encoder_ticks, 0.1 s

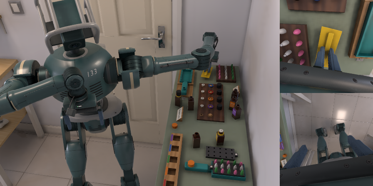R joints 107 12 -78 113 -68 97 -76, 288 20 242, 0 0 -100, 0 -100 0, 110. L joints 149 94 38 65 90 82 -7, -248 673 40, 0 1 -100, -49 -87 -1, 11. Torso joints 373. Base. Camera 1060 186 952, -79 5 -61, 12 99 -7
3271,2181,1161,3329,1274,3154,1185,110,3742,3113,2485,2793,3077,2976,1967,11,373,0,0,2048

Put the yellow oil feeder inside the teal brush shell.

3271,2181,1161,3329,1274,3154,1185,110,3741,3056,2490,2880,3038,2983,1938,8,373,0,0,2048
